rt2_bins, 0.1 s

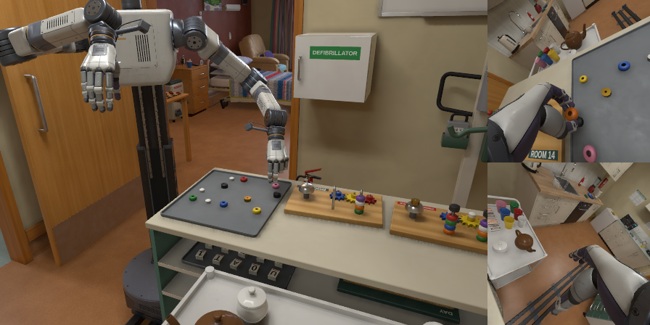R 625 21 447, 0 0 -100, 100 0 0, 96, tips 15 -12 123, 21 106 124, 4 106 125, -13 107 122, -28 104 102. L 371 480 83, 0 -1 -100, -99 12 0, 22, tips 15 -28 124, 24 -65 125, 7 -65 125, -10 -41 59, -22 -41 54. Base. Camera 1531 250 640, -92 10 -39, 11 99 -2

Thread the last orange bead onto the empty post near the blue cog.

0 128 128 128 128 128 128 0 128 128 128 128 128 128 128 128 128 128 128 128 128 128 128 139 141 134 128 129 138 235 128 127 128 128 128 128 128 128 128 128 128 128 128 127 127 128 128 128
